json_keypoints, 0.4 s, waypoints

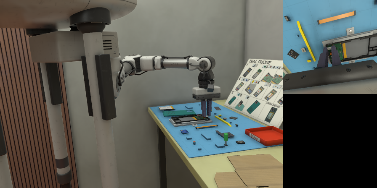R 656 -176 39, 0 0 -100, -80 60 0, 11. Base. Camera -228 -652 346, 69 69 -20, 70 -72 -6
{"arm": {"points": [655.1, -176.0, 158.9, 668.0, -185.4, 39.0, 643.0, -166.9, 38.9]}, "base": [0.0, 0.0, 0.000]}

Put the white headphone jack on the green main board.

{"arm": {"points": [653.7, -176.6, 151.7, 665.4, -185.1, 31.8, 642.7, -168.3, 31.7]}, "base": [-0.1, 0.0, 0.000]}
